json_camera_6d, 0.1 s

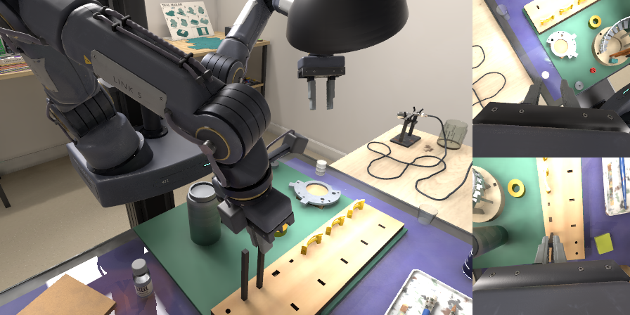R 39 130 475, 20 75 63, 63 40 -67, 8. L 223 -137 802, 4 99 10, -100 5 -8, 35. Base. Camera 488, 0 -86 -51
{"right": {"position": [0.039, 0.130, 0.475], "rotation": [0.749, -0.532, 0.395, 0.632, 0.395, -0.666], "gripper": 0.008}, "left": {"position": [0.223, -0.137, 0.802], "rotation": [0.087, 0.093, -0.992, -0.995, 0.046, -0.083], "gripper": 0.035}, "base": [0.000, 0.000, 0.000]}

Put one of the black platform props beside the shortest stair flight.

{"right": {"position": [0.039, 0.126, 0.472], "rotation": [0.748, -0.533, 0.395, 0.632, 0.394, -0.667], "gripper": 0.008}, "left": {"position": [0.223, -0.137, 0.803], "rotation": [0.087, 0.092, -0.992, -0.995, 0.045, -0.083], "gripper": 0.035}, "base": [0.000, 0.000, 0.000]}
